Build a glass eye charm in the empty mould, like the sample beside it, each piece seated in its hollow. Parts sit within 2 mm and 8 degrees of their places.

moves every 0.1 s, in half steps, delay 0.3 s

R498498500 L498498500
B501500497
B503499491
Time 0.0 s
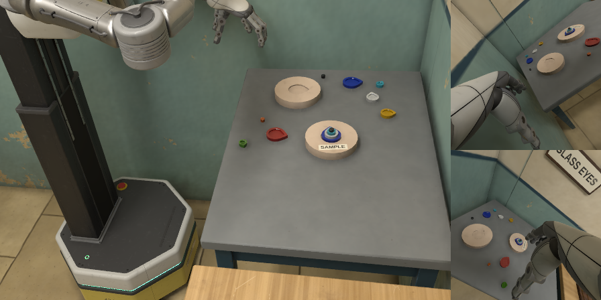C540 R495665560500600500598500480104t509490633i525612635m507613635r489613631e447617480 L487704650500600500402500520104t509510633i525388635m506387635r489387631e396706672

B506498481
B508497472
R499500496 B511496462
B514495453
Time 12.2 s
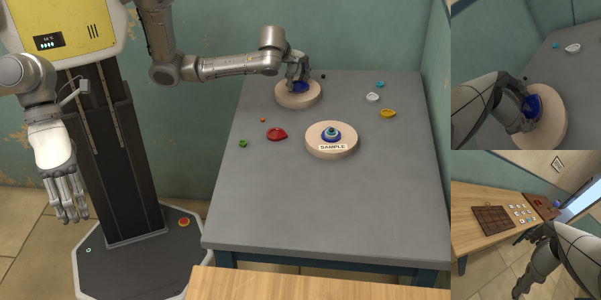C540 R414665422500600500530500405104t509490633i525612635m507613635r489613631e321617425 L538732600500600500435499424050t513482634i526416635m507417635r489454561e436702593

Li500499500m500499500e501494518
L498500502500500500500t500501500i500499500m500499500
Lt500503500i500497500m500497500
Lt499508500i500493500m500493500r500501503
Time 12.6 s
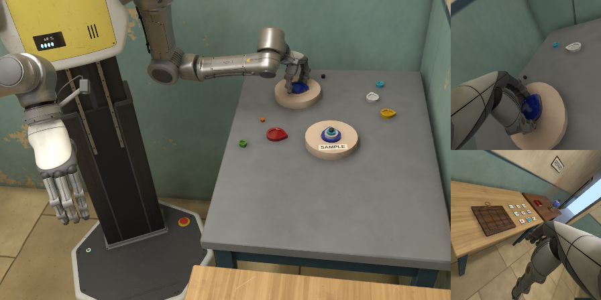C540 R414665422500600500530500405104t509490633i525612635m507613635r489613631e321617425 L537734600500600500436500423052t513484634i526414635m507415635r489454561e436701596

Lt499509500i500494500r500502506
Lt499508499r500503507
Lt500502500m500497501r500501506
Lt500499500r500501505
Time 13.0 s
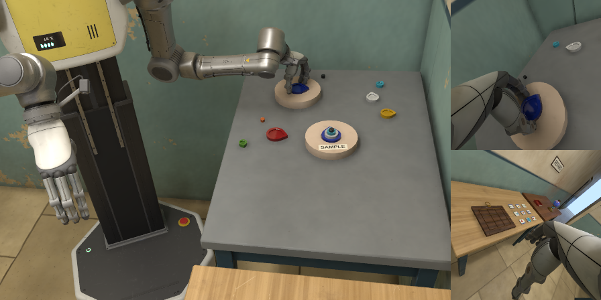C540 R414665422500600500530500405104t509490633i525612635m507613635r489613631e321617425 L537734600500600500436500423058t513486634i526411635m507412635r489454561e436700597

Lt500497500r500500503
L500492502t501496500i500504500m500503500r500500502
L504480501500502500500t501495500i500505500m500505500
L521470497500508500500t501495500i500505500
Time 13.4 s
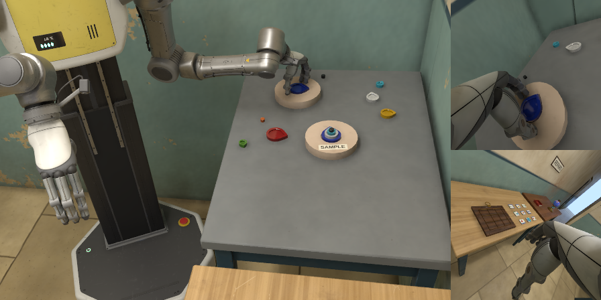C540 R414665422500600500530500405104t509490633i525612635m507613635r489613631e321617425 L537734600500600500436500423068t512492634i526408635m507408635r489457570e436700597

L546468492500516500500t500498500i500501500m500501500
L575472484500526500500t500494500i499503500m500502499r500500499
L602480480500536500500t500499500i500502500m500502500r500500501e590482533
L614486475500542500500t500499500i500501500m500501500r500500501e598476534
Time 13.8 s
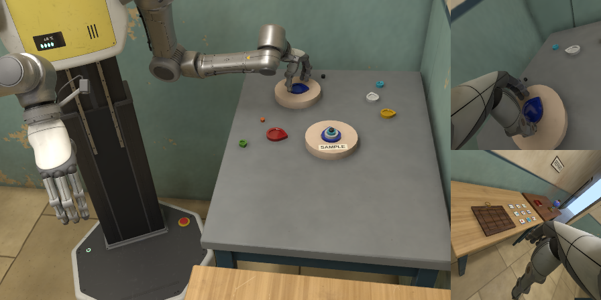C540 R414665422500600500530500405104t509490633i525612635m507613635r489613631e321617425 L539730599500600500434500425059t512487634i526412635m507412635r489456571e438700598

L618492476500542500500t500495500i500503500m500503500r500500499e599472528
L618498476498542498500t500499500i500501500m500501500r500500499e598470522
L618504476498542498500i500500501r500501500
L610510477498540498500i500499500m500499500r500500501
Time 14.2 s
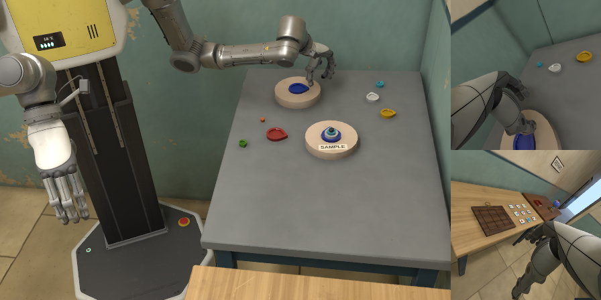C540 R414665422500600500530500405104t509490633i525612635m507613635r489613631e321617425 L558726595499600501419500442054t513485634i526414635m507414635r489457572e455697604

L600516479498536498500
L579524485498530498500t500501500
L554532489499520496500
L529534494499512496500
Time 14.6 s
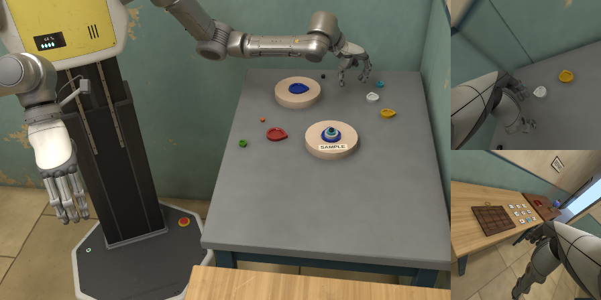C540 R414665422500600500530500405104t509490633i525612635m507613635r489613631e321617425 L586728589499600500404499471052t513483634i526415636m507415635r489457571e480689607

L510526497
L500518500500502498500
L496510501
hold
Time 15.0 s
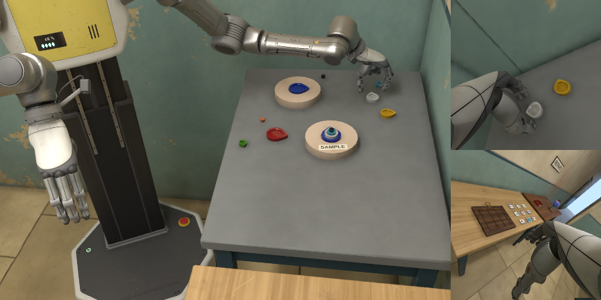C540 R414665422500600500530500405104t509490633i525612635m507613635r489613631e321617425 L596735587499600500401499485053t513484634i526415635m507414635r489457572e486687605

hold
hold
L498512502t501497500i500503500m500503500
L498524500t501495500i500505500m500505500
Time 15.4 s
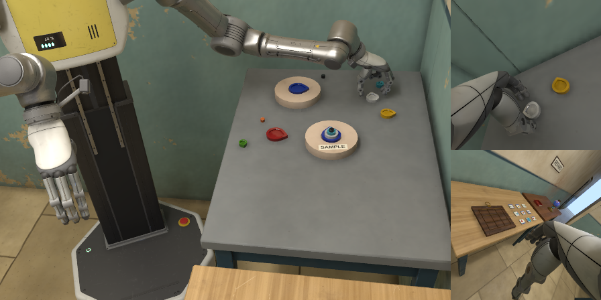C540 R414665422500600500530500405104t509490633i525612635m507613635r489613631e321617425 L596737587500600500401500485053t513484634i526415635m507414635r489457572e485687605

L498522500
L498510500t500496500i500501500m500501500r500500499
L498504502t500500501i500501500m500501500r500500499
hold
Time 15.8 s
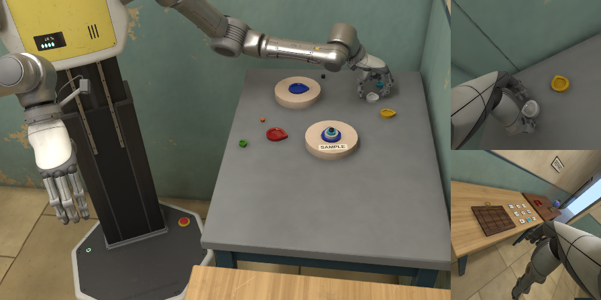C540 R414665422500600500530500405104t509490633i525612635m507613635r489613631e321617425 L596739587500600500401500485048t513482634i526417635m507417635r489457572e485688604

Lt500495500i500504500m500503500
Lt500499500i500501500m500501500r500500501
Lt500498500i500501500m500501500
L498502502t501494500i500503500m500504500
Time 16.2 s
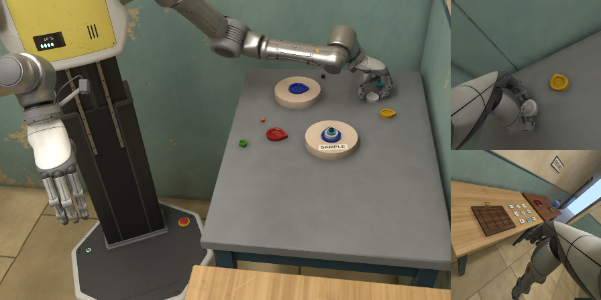C540 R413665422500600500530500405104t509490633i525612635m507613635r489613631e321617425 L596740587500600500401500485044t514479634i526419635m507419635r489457571e485688603

L498500502i500505500
Lm500505500
Lt501493499i500505500m500505500
Lt500498499i500499500m500505500
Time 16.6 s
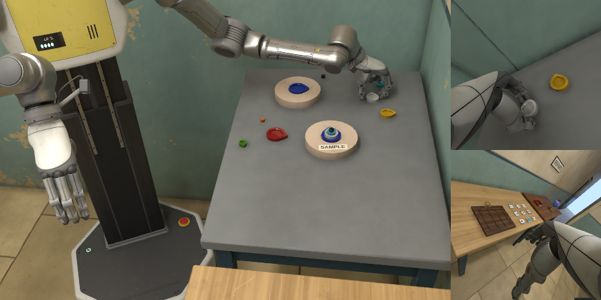C540 R414665422500600500530500405104t509490633i525612635m507613635r489613631e321617425 L596740587500600500401500485040t514479635i526423635m507423635r489457572e486688603

Li500499500m500505500
Lt501495499i500502499m500501499
L496498499t501490499i499505499m500502499r500500498
L496486499t501485498i499507499m500503499r500500497
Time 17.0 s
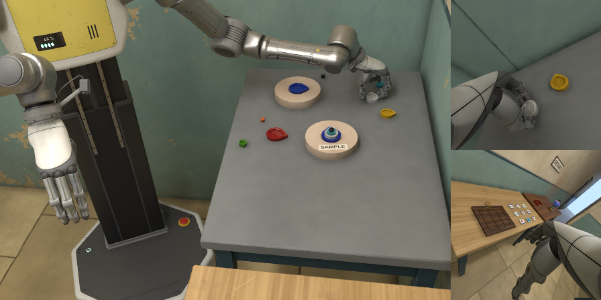C540 R414665422500600500530500405104t509490633i525612635m507613635r489613631e321617425 L597740587500600500401500485034t514477634i526425635m507428636r489457572e485688603

L494470501500504500500t501486497m500505498r500500497
L481452505500514500500t501488498i499507499r500500497
L462446511500528500500t501489498r500500497
L440452514500546500500t501489498i499508498r500500497
L423460518498560500500t501488497r500500497
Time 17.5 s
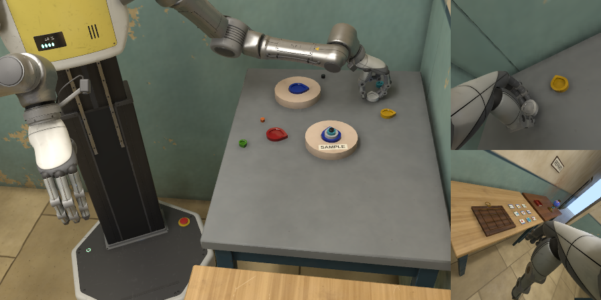C540 R414665422500600500530500405104t509490633i525612635m507613635r489613631e321617425 L596738587500600500401500486032t514475634i526425636m507427635r489456569e485687605

L416472521498568500500t501488497r500499497
L416480521498568502500t501488498r500499497
L417486519498568502500t501488498r500499497
L415490518498570502500t501488498i499506499
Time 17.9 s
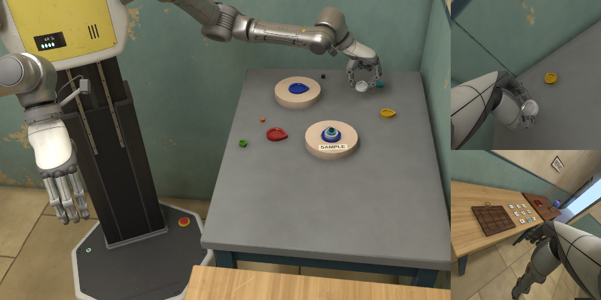C540 R414665422500600500530500405104t509490633i525612635m507613635r489613631e321617425 L585729589500600501401500515032t514475634i526426636m507428635r489456565e477680621

L414494520498568502500t501487498r500499498
L416494521498568502500t501487498e478440543
L414498520500568502500t501488497i499507498r500498499e468490514
L415500518498568502500t501488497e464520497
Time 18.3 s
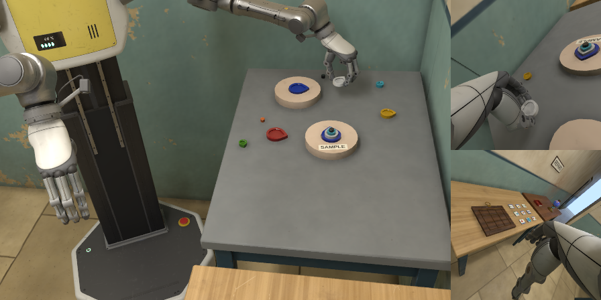C540 R414665422500600500530500405104t509490633i525612635m507613635r489613631e321617425 L568726593501600501420500560032t514475634i526426635m507428635r489455562e468663641

L423504518498564502500t500488497e476512499
L431506515498556502500t500488498e486508498
L446510513500544502500t500488498e491514495
L458514510500534502500t500488498e495514493
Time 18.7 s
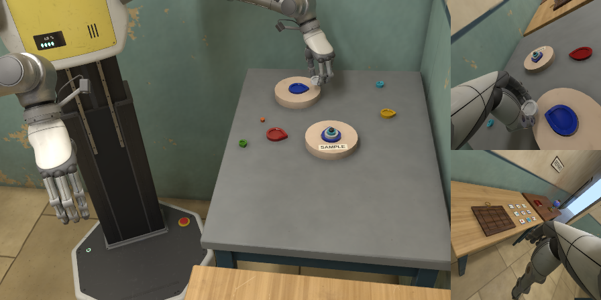C540 R414665422500600500530500405104t509490633i525612635m507613635r489613631e321617425 L551726597501600501457500590032t514475634i526426635m507428635r489453560e461657646

L473516506500522502500t500488498
L485516504500510502500t500488498
L494512501500504502500t500487498
Lt500487497
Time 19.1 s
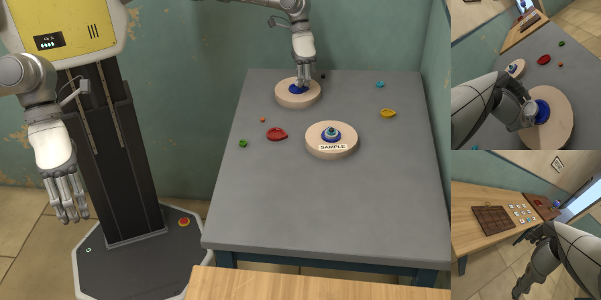C540 R414665422500600500530500405104t509490633i525612635m507613635r489613631e321617425 L540728599501600500489500599032t514475634i526426635m507428635r489453560e458659645

L498500502t500487497
Lt500488497
Lt500488498
Lt500488498
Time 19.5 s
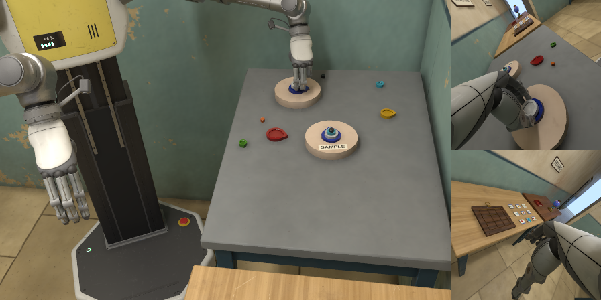C540 R414665422500600500530500405104t509490633i525612635m507613635r489613631e321617425 L538731599500600500494500600032t514475635i526426635m507428635r489453560e458660645

Lt500491498i499505499m499503499
L500502500t500497500i500502500m500501500
L500506500t500500499i500499500m500499500
Lt500501500
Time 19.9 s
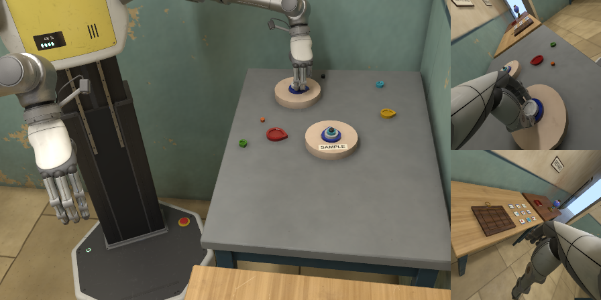C540 R414665422500600500530500405104t509490633i525612635m507613635r489613631e321617425 L538731600500600500494500600032t514475634i526426635m507428635r489453560e458660645

L498502502i500499500m500499500
Lt500501500i500499500m500499500
Lt500502500i500497500m500497500
Lt499506500i500492500m500492500r500501503
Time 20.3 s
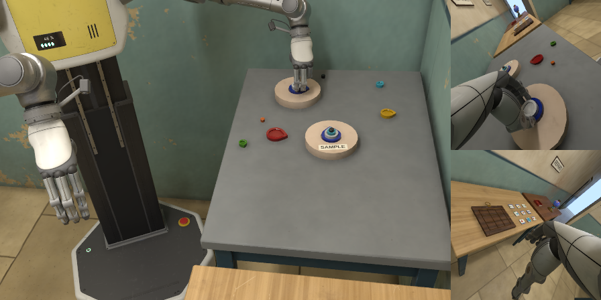C540 R414665422500600500530500405104t509490633i525612635m507613635r489613631e321617425 L539732599500600500494500600035t514477634i526425635m507426635r489453560e459661644

Li500489500m500491500r500503506
Lt500503500r500503507
Li500498500r500502507
Lr500501505
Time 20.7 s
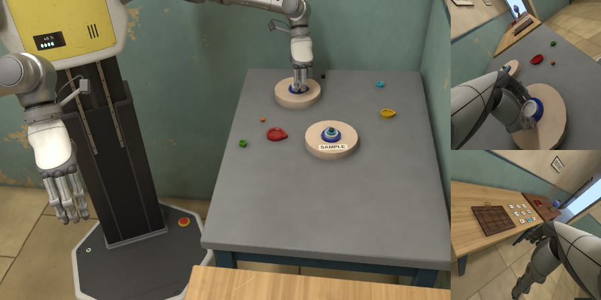C540 R414665422500600500530500405104t509490633i525612635m507613635r489613631e321617425 L539732600500600500494500600044t513481634i526420635m507421635r489454562e459661644

Li500502500
Lr500500502
hold
hold
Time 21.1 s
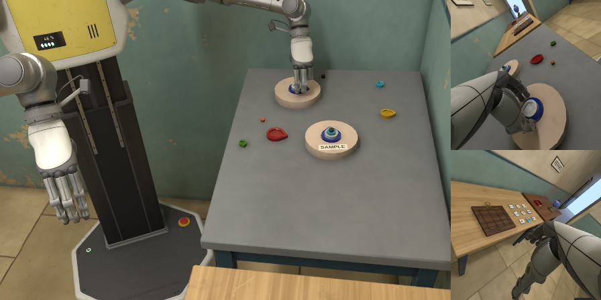C540 R414665422500600500530500405104t509490633i525612635m507613635r489613631e321617425 L539732600500600500494500600050t513482634i526416635m507416635r489457570e459661644

L500486500500498500500t500498500i500501500m500501500
L508472501500496500500t501495500i500505500m500504500
L530464504500486500500
L556464506500472498500t500498500i500501500m500501500
L584472508500460498500t500493499i499503500m500503500r500500498
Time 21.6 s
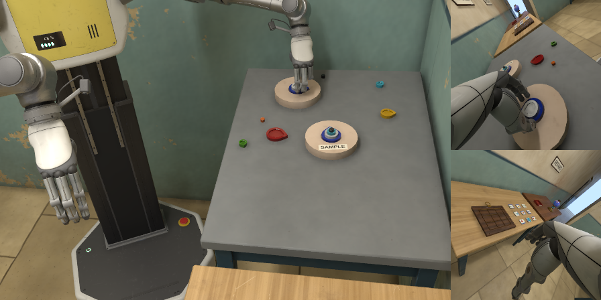C540 R414665422500600500530500405104t509490633i525612635m507613635r489613631e321617425 L539731599500600500493500600049t513482634i526416635m507417635r489457571e459660644

L604480508500452500500t500499500i500501500m500500501r499500500
L614488510500448500500t500496499i500503500m500502500r500500499
L614492510500446498500t500502500i501500500r500500501
L614496510500446498500m500501500
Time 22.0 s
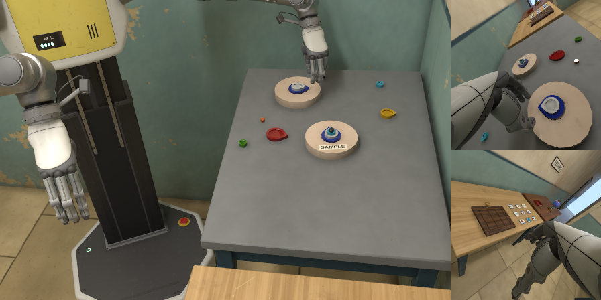C540 R414665422500600500530500405104t509490633i525612635m507613635r489613631e321617425 L552725601500600500472500596039t514476634i525421635m507421635r489457570e464659644

L614500510501446496500i500499500
L611508511503446496500
L610514509502448498500
L602520508502452498500
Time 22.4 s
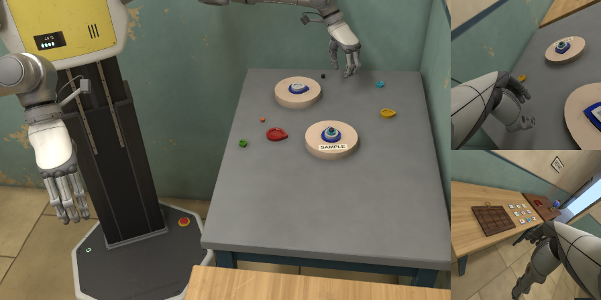C540 R414665422500600500530500405104t509490633i525612635m507613635r489613631e321617425 L577724603499600499438500578038t514476634i526422635m507421635r489457571e477662638

L586528508503458496500
L560536506503470496500
L538538503503482496500
L516534504502490498500
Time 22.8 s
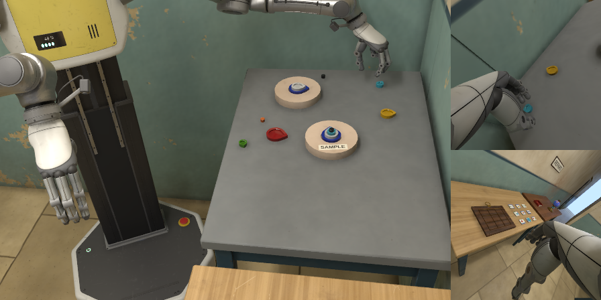C540 R414665422500600500530500405104t509490633i525612635m507613635r489613631e321617425 L599728604499600499415499552039t514477634i526421635m507421636r489457571e491665627

L504524503
L498514502
L498506500500500498500
hold
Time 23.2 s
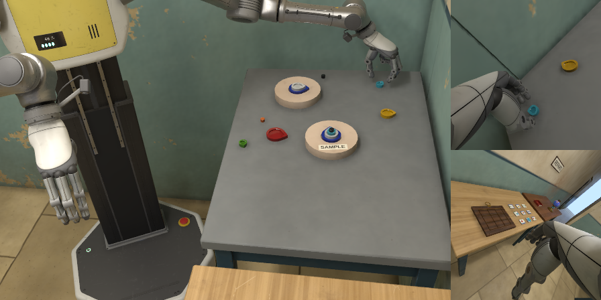C540 R414665422500600500530500405104t509490633i525612635m507613635r489613631e321617425 L606735605499600500409499541039t514477634i526421635m507421636r489457571e498668618

hold
hold
L500510500t500497500i500504500m500504500
L500522500t501496500i500505500m500505500
L500520498i500505500
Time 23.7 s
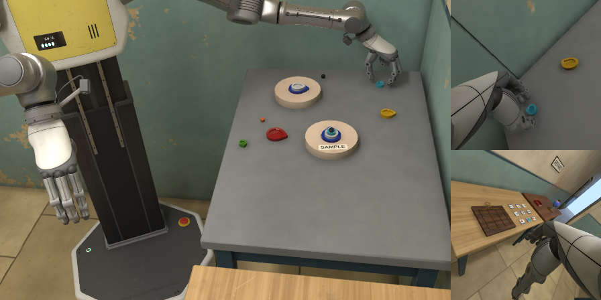C540 R414665422500600500530500405104t509490633i525612635m507613635r489613631e321617425 L606737605500600500409500541039t514477634i526421635m507421636r489457571e499669617

L498512500t500498500i500501500
L498504502t500494499i499503499m500503499r500500498
Lt501489498i499505499m500505498r500500497
Lt501489498r500500497
